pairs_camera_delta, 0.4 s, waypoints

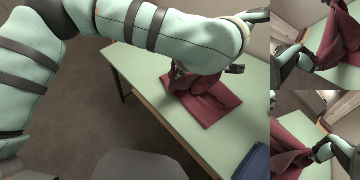R 315 -166 373, 4 53 85, -47 -74 48, 2, tips 13 22 104, 18 36 103, 4 37 105. L 139 -57 371, 3 53 85, -1 85 -53, 0, tips 14 -24 104, 17 -36 103, 4 -36 104. Base. Camera 477, -3 -53 -85

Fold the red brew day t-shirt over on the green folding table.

R: position x=+9 y=+12 z=+15 rotation rx=-0.1 ry=-0.1 rz=-0.2 grip=-2 thumb thumb_x=+3 thumb_y=+31 thumb_z=-13 index index_x=-3 index_y=-18 index_z=-11 middle middle_x=+1 middle_y=-9 middle_z=-6 | L: position x=+5 y=+2 z=-3 rotation rx=-0.1 ry=-0.1 rz=+0.0 thumb thumb_x=+3 thumb_y=-30 thumb_z=-13 index index_x=-3 index_y=+18 index_z=-12 middle middle_x=+1 middle_y=+8 middle_z=-6 | base forward=+0 left=+0 turn_left=+0.0
